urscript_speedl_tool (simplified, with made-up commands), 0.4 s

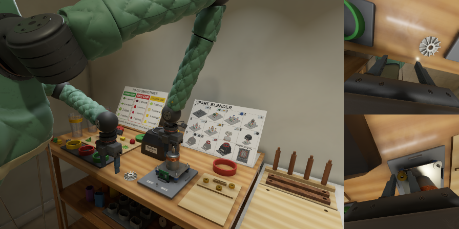R 5 455 853, 0 100 0, 81 1 -59, 30. L -253 476 767, 1 100 0, 84 -1 -53, 74. Base. Camera 524, 1 28 96, 100 -3 0

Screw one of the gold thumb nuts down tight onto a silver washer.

right: speedl(in_tool([0.001, 0.002, -0.001, -0.01, -0.01, -1.37]), a=5)
right: rq_move(194)
left: speedl(in_tool([0.000, 0.000, 0.000, 0.00, 0.00, 0.00]), a=5)
left: rq_move(83)
set_base([0.000, 0.000, 0.000])
